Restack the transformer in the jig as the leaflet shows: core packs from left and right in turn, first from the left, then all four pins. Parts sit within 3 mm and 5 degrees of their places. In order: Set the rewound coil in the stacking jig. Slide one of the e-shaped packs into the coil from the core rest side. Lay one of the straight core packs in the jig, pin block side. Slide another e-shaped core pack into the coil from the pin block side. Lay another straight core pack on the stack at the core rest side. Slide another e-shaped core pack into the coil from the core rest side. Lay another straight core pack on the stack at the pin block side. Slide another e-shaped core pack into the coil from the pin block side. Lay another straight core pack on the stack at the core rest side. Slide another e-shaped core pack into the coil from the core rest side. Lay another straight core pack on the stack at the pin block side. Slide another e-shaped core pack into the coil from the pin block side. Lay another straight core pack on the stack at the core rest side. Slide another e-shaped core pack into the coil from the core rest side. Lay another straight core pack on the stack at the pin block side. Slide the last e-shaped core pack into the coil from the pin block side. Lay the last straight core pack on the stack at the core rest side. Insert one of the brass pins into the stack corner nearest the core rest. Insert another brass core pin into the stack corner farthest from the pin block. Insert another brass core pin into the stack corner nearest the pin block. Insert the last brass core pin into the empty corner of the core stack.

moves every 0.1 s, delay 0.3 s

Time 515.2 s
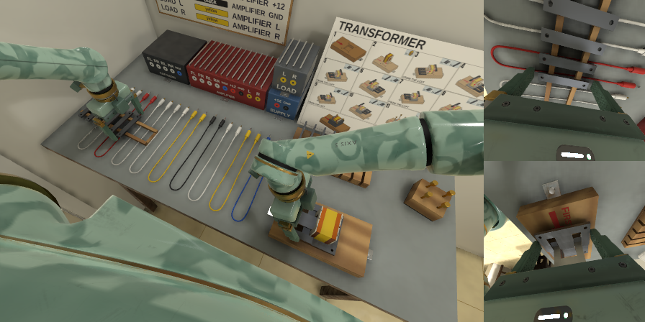C560 R534633289538591484542499591095e577546281 L406642367500600500548500588110e385544312 E525560

R505499497
R502499498
hold
hold
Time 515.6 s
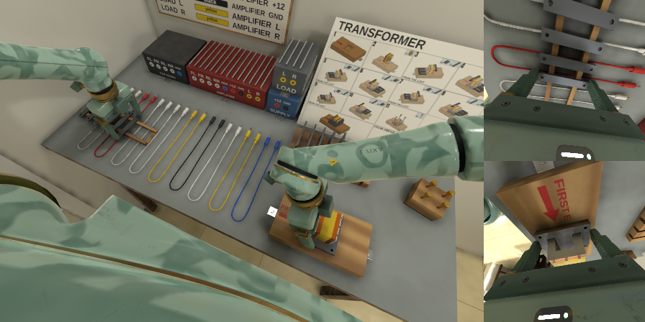C560 R540633286537591484542499591095e581546280 L406642367499600500548500587095e385544313 E525560

R500500500500500500515
hold
hold
R500499499
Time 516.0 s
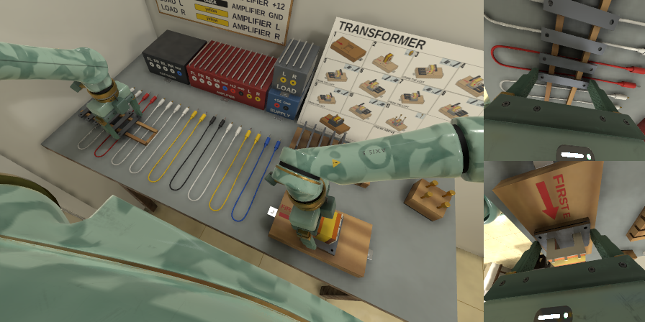C560 R541633286538591484542499591095e581545279 L406642367499600500548500587095e385544313 E525560

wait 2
R498494501500499501500 L500495499
R496487503501499502500 L501490498
R496476505503500506500 L507485493
R498466509505501510500 L515482487
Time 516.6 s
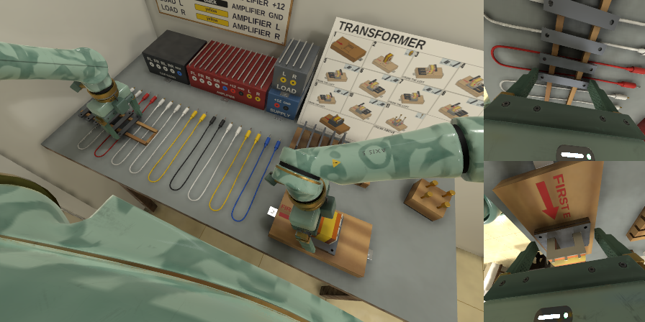C560 R541633286538591484542499591110e581545279 L406642367499600500548500588095e385544313 E525560

R505462516507500516500 L527484480
R512463523509500520500 L538489475499501500500
R519471530510500523500 L545494473499505500500
R524481536510500524500 L547497472500509500500
